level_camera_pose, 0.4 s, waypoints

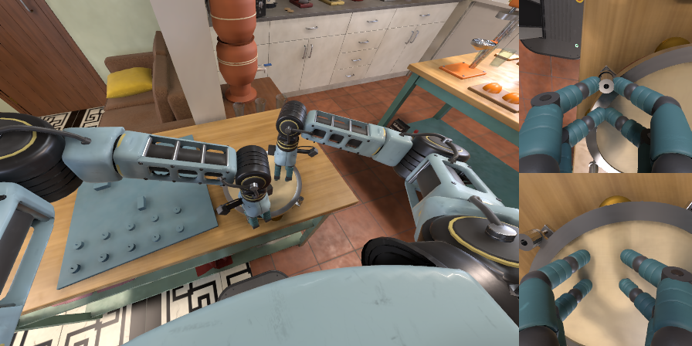R 79 489 351, 0 100 0, -10 0 -99, 30, tips 19 -23 131, 19 23 131, -19 23 131, -19 -23 131. L -13 484 196, 0 100 0, -45 1 89, 9, tips 18 13 130, 19 -12 130, -19 -6 127, -19 5 127. Base. Head -18 54. Camera 547, 0 81 58, 100 0 0
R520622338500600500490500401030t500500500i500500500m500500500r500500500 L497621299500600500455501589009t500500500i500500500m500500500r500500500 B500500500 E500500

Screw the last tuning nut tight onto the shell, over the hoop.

R520623338500600500490500401028i500498500m500501501r500500501 L497621295500600499553501585000t500486494i500523488m500514493r500486492
